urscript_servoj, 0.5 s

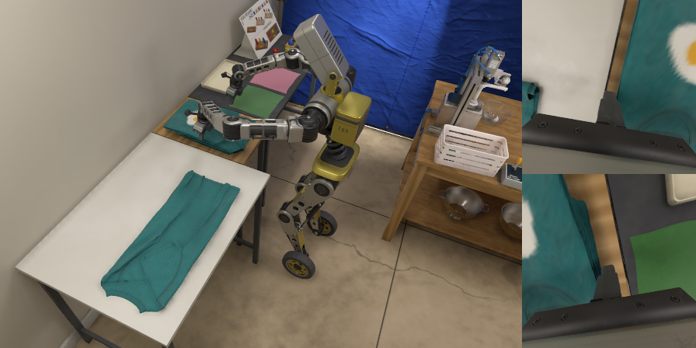R joints 87 13 -105 53 -90 66 -142, 616 -103 87, 21 1 -98, 8 -100 0, 0. L joints 89 33 -106 69 -93 65 43, 591 225 87, 20 2 -98, 8 -100 0, 0. Torso joints 426. Base. Camera -333 1387 1385, 31 -61 -73, -87 -48 4
servoj([1.5219, 0.2184, -1.8375, 0.9168, -1.5717, 1.1538, -2.4857]) # right
rq_move(255) # right
servoj([1.5466, 0.5711, -1.8438, 1.2009, -1.6298, 1.1424, 0.7460]) # left
rq_move(255) # left
set_torso([0.426])
set_base([0.000, 0.000, 0.0000])

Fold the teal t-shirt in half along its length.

servoj([1.5008, 0.2006, -1.8414, 0.8959, -1.5782, 1.1382, -2.4845]) # right
servoj([1.5269, 0.5644, -1.8471, 1.1878, -1.6374, 1.1240, 0.7452]) # left
set_base([0.000, 0.000, -0.0001])
